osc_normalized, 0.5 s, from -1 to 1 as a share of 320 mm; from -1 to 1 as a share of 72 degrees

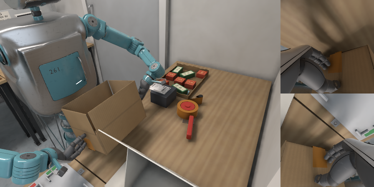R 410 -141 109, -12 99 1, -34 -3 -94, 46, tips 16 16 125, 21 77 125, 4 77 125. L 398 157 111, -4 -100 1, 34 0 94, 46, tips 18 -17 124, 21 -78 125, 5 -77 126. Base. Camera 906 -333 645, -55 61 -57, 77 63 -6

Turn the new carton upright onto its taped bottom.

[0.004, -0.036, -0.129, -0.010, 0.207, -0.012, -0.02, -0.005, -0.003, -0.001, 0.003, 0.003, 0.003, 0.000, 0.000, 0.000, 0.001, 0.028, -0.130, -0.001, 0.205, 0.015, 0.06, -0.006, 0.003, 0.002, 0.000, 0.000, 0.000, 0.000, 0.000, 0.000, 0.000, 0.000, 0.000]
